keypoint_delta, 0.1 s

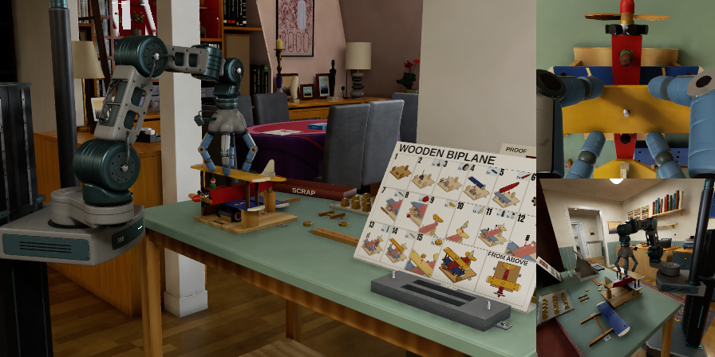R -110 302 1679, 0 100 0, 4 0 100, 72, tips 0 -44 157, 44 0 157, 0 47 157, -47 0 158. Base. Camera 470, 0 20 98, 100 0 0

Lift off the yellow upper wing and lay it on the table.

R501474499500501515499501486t500511497i491500498m500490497r515500496 B500500500
